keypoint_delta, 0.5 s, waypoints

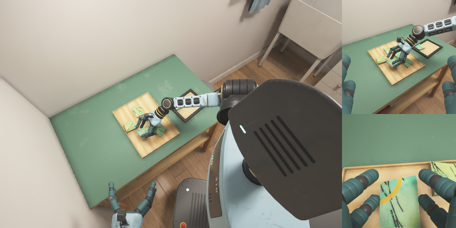R -163 978 452, -68 61 -41, -52 0 86, 47, tips 19 -32 131, 19 31 131, -19 33 131, -19 -33 131. L -127 659 100, 0 34 94, 100 0 0, 112, tips 19 66 131, 19 -66 131, -19 -66 131, -19 66 131. Base. Camera 1047, -1 87 50, 100 1 0

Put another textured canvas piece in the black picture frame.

R604480530449498564499498573t500500500i500500500m500496500r500504500 L502500500497499502497500498i500500500 B500500501
